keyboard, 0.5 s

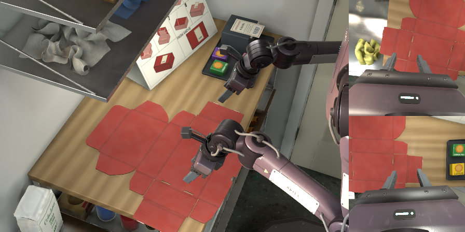R 160 1158 1105, -40 91 15, 34 0 94, 56. L 47 1158 805, -40 91 15, 35 0 94, 56. Base. Camera 2135, 0 76 66, 100 0 0

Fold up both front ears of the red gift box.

R> d2 w3 L> d2 r1 w3 B 2 13 1.0
